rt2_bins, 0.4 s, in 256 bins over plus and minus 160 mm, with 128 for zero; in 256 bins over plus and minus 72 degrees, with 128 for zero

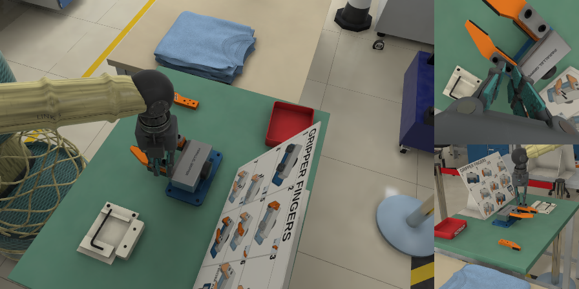R 789 -37 102, 0 -1 -100, 92 39 0, 16. Camera 1060 -401 787, -21 55 -81, 92 38 2

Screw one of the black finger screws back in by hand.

0 134 135 128 129 129 211 218
